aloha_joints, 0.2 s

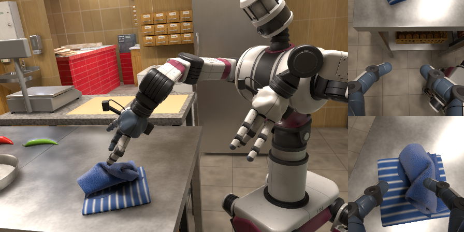R joints 116 -10 74 36 74 83 -20, 798 -37 108, 51 -36 -78, -43 -89 13, 50, tips 0 -35 145, 23 103 129, 0 33 147, -23 102 129. L joints 126 68 87 123 104 66 -83, 530 201 150, 37 -44 -82, -77 -64 0, 40, tips 0 30 145, 23 -102 129, 0 -28 146, -23 -102 129. Torso joints 151. Camera 1024 667 446, -50 -80 -32, -83 55 -8
[2.204, 1.186, 1.513, 2.151, 1.813, 1.145, -1.449, 0.32, 0.000, 0.030, 0.145, 0.023, -0.102, 0.129, 0.000, -0.028, 0.146, -0.023, -0.102, 0.129, 2.018, -0.173, 1.294, 0.629, 1.292, 1.455, -0.356, 0.40, 0.000, -0.035, 0.145, 0.023, 0.103, 0.129, 0.000, 0.033, 0.147, -0.023, 0.102, 0.129, 0.151]

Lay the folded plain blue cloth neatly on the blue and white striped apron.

[2.204, 1.185, 1.513, 2.151, 1.813, 1.146, -1.448, 0.32, 0.000, 0.031, 0.145, 0.023, -0.102, 0.129, 0.000, -0.028, 0.146, -0.023, -0.103, 0.129, 1.999, -0.170, 1.262, 0.689, 1.285, 1.518, -0.296, 0.40, 0.000, -0.035, 0.145, 0.023, 0.103, 0.129, 0.000, 0.033, 0.147, -0.023, 0.103, 0.129, 0.151]
